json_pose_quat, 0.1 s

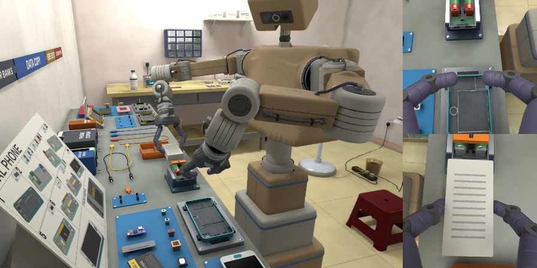R 428 -48 68, 0 57 -82, 100 0 0, 48, tips 0 -34 145, 0 31 146. L 412 252 110, 0 -67 -74, -100 0 0, 26, tips 0 22 130, 0 -21 131. Base. Camera 630 909 460, -30 -90 -32, -95 31 0
{"right": {"position": [0.428, -0.048, 0.068], "rotation": [0.210, -0.673, -0.677, -0.212], "gripper": 0.048, "thumb": [0.000, -0.034, 0.145], "index": [0.000, 0.031, 0.146]}, "left": {"position": [0.412, 0.252, 0.110], "rotation": [0.254, 0.661, -0.659, 0.253], "gripper": 0.026, "thumb": [0.000, 0.022, 0.130], "index": [0.000, -0.021, 0.131]}, "base": [0.000, 0.000, 0.000]}

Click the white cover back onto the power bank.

{"right": {"position": [0.426, -0.009, 0.091], "rotation": [0.211, -0.673, -0.677, -0.211], "gripper": 0.034, "thumb": [0.000, 0.010, 0.125], "index": [0.000, -0.027, 0.110]}, "left": {"index": [0.000, -0.022, 0.131]}}
